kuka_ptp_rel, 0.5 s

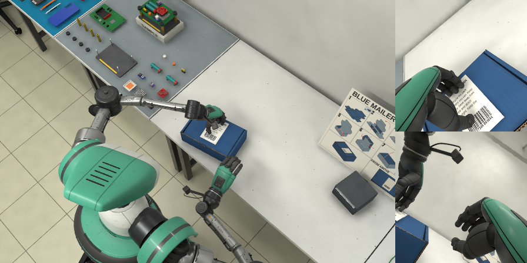R joints 56 58 -94 132 -56 -71 106, 469 -84 131, 85 18 -50, 49 10 87, 20, tips 15 29 124, 21 64 126, 4 64 125, -12 65 121, -28 67 110. L joints 85 40 -83 101 55 -72 64, 557 87 96, -11 -7 -99, -99 2 11, 52, tips 15 -14 124, 21 -83 126, 4 -79 125, -12 -80 122, -27 -82 109. Torso joints 234. Base. Camera -60 -575 1699, 30 38 -87, 70 -71 -7

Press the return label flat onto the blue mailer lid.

R: PTP_REL {A1 -0.10, A2 -0.08, A3 -0.08, A4 -0.26, A5 -0.12, A6 0.04, A7 0.20}
R: GRIP(20.3)
L: PTP_REL {A1 -0.47, A2 2.74, A3 -1.33, A4 9.41, A5 -2.44, A6 -2.78, A7 7.02}
L: GRIP(51.0)
L: SET_index({index_x -0.1, index_y 3.2, index_z -1.0})
SET_torso({t1 1.1})
